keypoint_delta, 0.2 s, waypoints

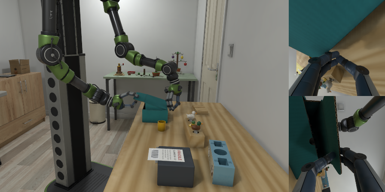R -43 299 1158, 95 -29 -8, -29 -96 2, 0, tips 0 -11 143, 12 4 146, -12 5 145. L 165 355 1139, -19 85 -49, 79 42 44, 0, tips 0 6 145, 12 -2 146, -12 -3 146. Base. Camera 423, 0 24 97, 100 -1 0

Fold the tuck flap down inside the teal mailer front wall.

R512502499489465502483467502t500518491i500483491m500486492 L499501500500499500500499500t500498499i500501499m500501499 B499500500
